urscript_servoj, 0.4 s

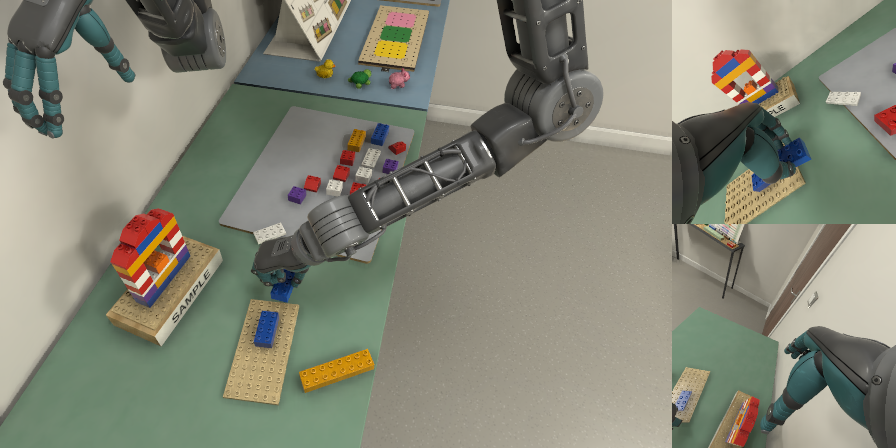R joints 5 -7 -31 142 -24 -115 14, 379 -85 475, 0 0 -100, 100 0 0, 96, tips 15 -12 123, 21 106 124, 4 106 125, -13 107 122. L joints -10 29 -40 98 44 -43 -48, 279 77 73, 1 0 -100, -28 96 0, 25, tips 14 -26 124, 24 -65 125, 8 -67 125, -10 -43 56. Torso joints 624. Base. Camera 653 391 800, -56 -31 -77, -47 88 0
servoj([0.0902, -0.1226, -0.5479, 2.4790, -0.4134, -2.0052, 0.2459]) # right
rq_move(0) # right
set_thumb([0.015, -0.012, 0.123]) # right
set_index([0.021, 0.106, 0.124]) # right
set_middle([0.004, 0.106, 0.125]) # right
set_ring([-0.013, 0.107, 0.122]) # right
servoj([-0.1675, 0.5140, -0.7052, 1.7174, 0.7657, -0.7424, -0.8379]) # left
rq_move(188) # left
set_thumb([0.014, -0.026, 0.124]) # left
set_index([0.024, -0.065, 0.125]) # left
set_middle([0.008, -0.067, 0.125]) # left
set_ring([-0.010, -0.043, 0.056]) # left
set_torso([0.624])
set_base([0.000, 0.000, 0.0000])

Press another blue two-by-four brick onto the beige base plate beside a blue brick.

servoj([0.0883, -0.1222, -0.5470, 2.4790, -0.4121, -2.0034, 0.2463]) # right
servoj([0.0513, 0.4451, -0.6744, 1.4928, 0.9176, -0.7897, -0.9237]) # left
rq_move(227) # left
set_thumb([0.020, -0.066, 0.106]) # left
set_index([0.021, -0.044, 0.118]) # left
set_middle([0.006, -0.047, 0.117]) # left
set_ring([-0.010, -0.044, 0.055]) # left
